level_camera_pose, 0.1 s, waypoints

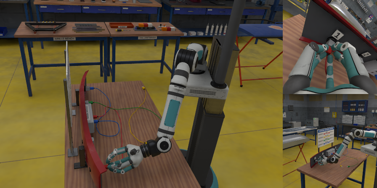R -82 827 796, -92 32 -24, -14 29 95, 22, tips 0 -19 147, 18 -6 146, 11 16 147, -11 16 146, -18 -5 146. Base. Camera 910, 3 50 87, 100 -7 0
R479707449408532476486529595022t500500500i500500500m500500500r500500500l500500500 B500500500

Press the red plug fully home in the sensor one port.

R475706448409532476486529595022t500500501l499499502
